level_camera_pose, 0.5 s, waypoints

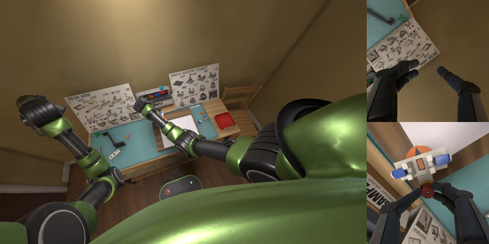R -226 776 490, -1 100 -2, -14 -2 -99, 19, tips 0 -20 145, 12 15 146, -12 16 146. L -616 468 353, -40 75 52, -83 -54 13, 36, tips 0 27 145, 12 -26 146, -12 -26 146. Base. Camera 890, 0 87 50, 100 0 0
R443694372499600498486498401019t500500500i500500500m500500500 L346617338460575552417446513036t500500500i500500500m500500500 B500500500

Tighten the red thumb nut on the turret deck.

R444694373500600500407500464002t500513496i500491497m500491497 L346617338460575553417446513036t500499500
